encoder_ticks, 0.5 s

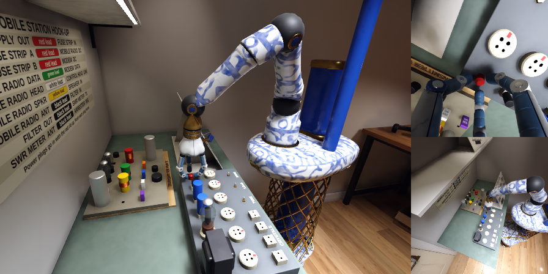R joints -36 40 -46 112 38 43 -106, 492 -9 78, 2 -5 -100, 26 96 -4, 27, tips 0 -22 147, 19 11 147, -19 10 147. Torso joints 577. Base. Camera 756 566 497, -45 -80 -40, -88 48 3
1633,2506,1525,3326,2484,2535,837,27,0,-22,147,19,11,147,-19,10,147,577,0,0,2048

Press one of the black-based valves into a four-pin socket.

1606,2425,1434,3246,2396,2669,881,44,0,-30,147,26,15,146,-26,15,147,577,0,0,2048
